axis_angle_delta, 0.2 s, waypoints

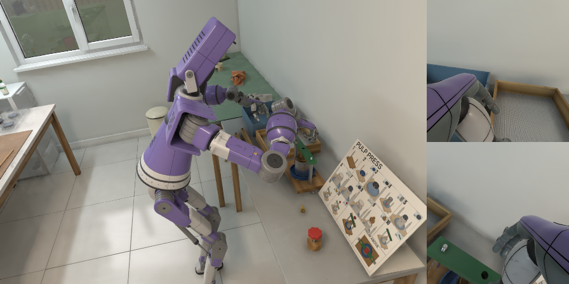R 530 -97 206, 0 0 -100, 100 1 0, 48, tips 15 15 125, 24 78 126, 6 78 125, -10 40 66. L 454 284 142, 22 -60 -77, -94 -34 0, 27, tips 15 -18 124, 15 -76 126, 6 -43 74, -10 -40 66. Base. Camera 33 -1211 998, 7 84 -54, 98 -16 -12

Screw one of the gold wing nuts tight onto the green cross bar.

right position: 0.0 0.0 2.1; rotation: -0.54 -0.10 0.83 0.2; gripper: 4.9; thumb: 0.0 0.0 0.0; index: -0.1 0.1 0.0; middle: 0.0 0.0 0.0; ring: 0.0 0.0 0.0
left position: 0.0 0.0 0.0; rotation: 0.29 -0.05 0.96 0.4; thumb: 0.0 0.0 0.0; index: 0.0 0.0 -0.1; middle: 0.0 0.0 0.0; ring: 0.0 0.0 0.0
base: -0.1 0.1 0.0
